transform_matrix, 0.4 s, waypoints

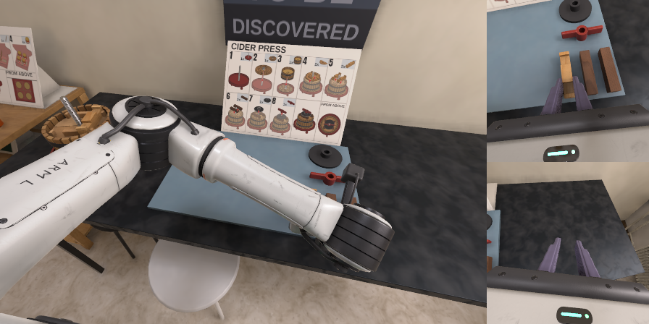R 458 -473 199, 63 -20 -75, -30 -95 0, 34. L 438 -91 42, 58 0 -81, 1 -100 0, 23. Base. Head 12 46. Camera 149 17 494, 68 14 -72, 21 -98 0
right matrix: 0.711 -0.304 0.634 0.458 -0.225 -0.953 -0.204 -0.473 0.666 0.003 -0.746 0.199; gripper: 0.034
left matrix: 0.811 0.007 0.585 0.438 0.008 -1.000 0.002 -0.091 0.585 0.003 -0.811 0.042; gripper: 0.023
base: 0.000 0.000 0.000
head: 0.209 0.802

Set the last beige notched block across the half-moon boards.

right matrix: 0.711 -0.304 0.634 0.458 -0.225 -0.953 -0.205 -0.473 0.666 0.003 -0.746 0.199
left matrix: 0.810 0.053 0.585 0.439 0.044 -0.999 0.029 0.027 0.585 0.002 -0.811 0.114; gripper: 0.000
head: 0.207 0.802
